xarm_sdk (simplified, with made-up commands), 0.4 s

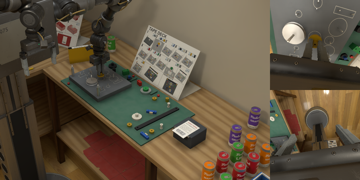R 315 -30 535, 0 0 -100, 0 -100 0, 110. L -53 550 85, 0 0 -100, 9 100 0, 14. Base. Camera 1506 -687 1335, -59 57 -57, 70 72 0
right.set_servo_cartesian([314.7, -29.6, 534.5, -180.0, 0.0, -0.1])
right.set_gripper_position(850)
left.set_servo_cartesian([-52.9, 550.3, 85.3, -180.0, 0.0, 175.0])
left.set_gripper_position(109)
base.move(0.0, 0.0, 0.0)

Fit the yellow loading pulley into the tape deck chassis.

right.set_servo_cartesian([315.6, -29.7, 534.3, -180.0, 0.0, 0.0])
left.set_servo_cartesian([-53.7, 549.7, 83.7, -180.1, -0.2, 175.0])
left.set_gripper_position(0)
